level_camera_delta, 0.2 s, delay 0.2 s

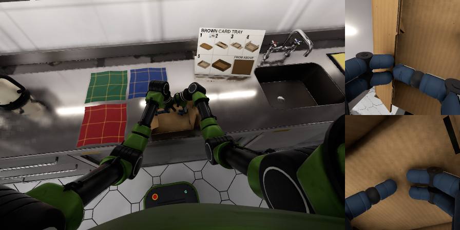R 29 867 501, -15 98 -12, 94 10 -33, 12, tips 0 -15 130, 12 13 131, -12 14 130. L -80 798 450, -38 92 -5, 91 38 14, 0, tips 0 -2 127, 12 -18 129, -12 -19 130. Base. Camera 873, 0 88 48, 100 0 0

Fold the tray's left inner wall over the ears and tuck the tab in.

R501507498499500501507t500500500i500514508m500500500 L492497499499500499501t500500501i500500501m500499500
